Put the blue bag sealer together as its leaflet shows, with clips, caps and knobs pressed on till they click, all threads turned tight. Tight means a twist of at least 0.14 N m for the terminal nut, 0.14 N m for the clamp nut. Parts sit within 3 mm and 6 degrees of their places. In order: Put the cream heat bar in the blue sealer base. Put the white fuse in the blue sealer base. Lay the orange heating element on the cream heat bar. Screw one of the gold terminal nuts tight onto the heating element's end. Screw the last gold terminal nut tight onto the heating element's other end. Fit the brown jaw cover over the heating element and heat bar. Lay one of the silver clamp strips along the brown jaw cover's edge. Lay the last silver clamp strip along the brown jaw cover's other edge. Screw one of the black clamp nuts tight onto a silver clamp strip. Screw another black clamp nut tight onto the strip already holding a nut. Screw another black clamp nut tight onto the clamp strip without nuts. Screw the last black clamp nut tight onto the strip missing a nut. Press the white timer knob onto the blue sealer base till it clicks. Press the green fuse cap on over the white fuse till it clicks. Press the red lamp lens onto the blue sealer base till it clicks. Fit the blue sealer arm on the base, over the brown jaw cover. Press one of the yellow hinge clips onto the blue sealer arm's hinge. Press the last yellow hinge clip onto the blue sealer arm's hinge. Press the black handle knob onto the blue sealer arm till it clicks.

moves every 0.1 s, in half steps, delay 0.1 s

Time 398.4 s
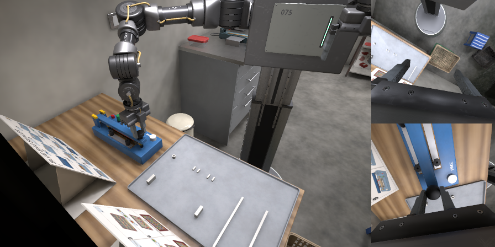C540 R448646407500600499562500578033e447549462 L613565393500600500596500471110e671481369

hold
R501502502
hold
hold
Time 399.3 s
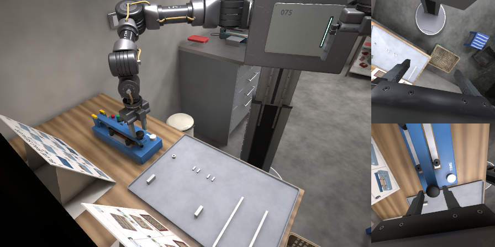C540 R448642408500600500562500578046e446548462 L613565393500600500596500471110e671481369

R491428540500542500500
R485438564502566499500
R480452580501584497500
R477460583501586497500
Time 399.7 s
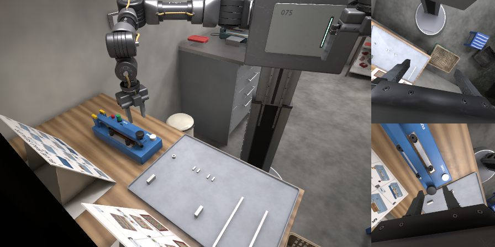C540 R446630416500600500583500556046e446544472 L613565393500600500596500471110e671481369

R482472570500572500500e505498572 Le500498500
R488478551501554502500e506490551
R496488531500534500500e504486529 Le496498497
R497494517502518499500
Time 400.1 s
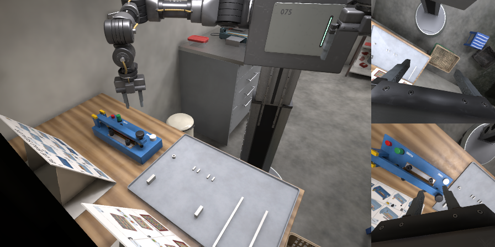C540 R443624428500600499599501515046e446544486 L613565393500600500596500471110e671481369

hold
hold
hold
R500500500500500500500
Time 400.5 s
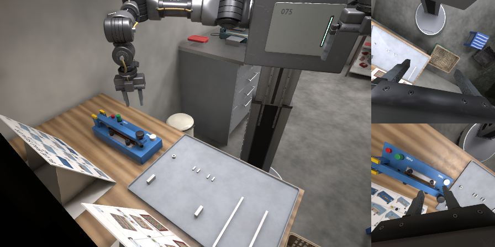C540 R443624429500600500599500510046e447543488 L613565393500600500596500471110e671481368

hold
hold
hold
hold
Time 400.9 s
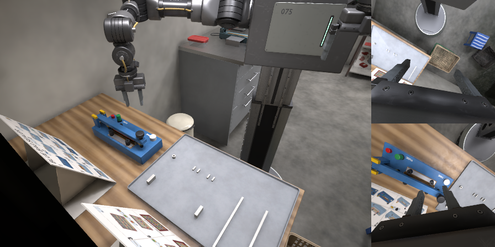C540 R443624429500600500599500510046e447543488 L613565393500600500596500471110e671481368

hold
hold
hold
hold
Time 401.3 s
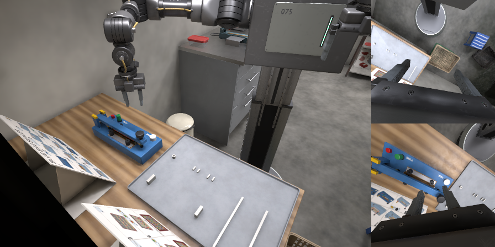C540 R442624429500600500599500510046e447543488 L613565393500600500596500471110e671481368

done
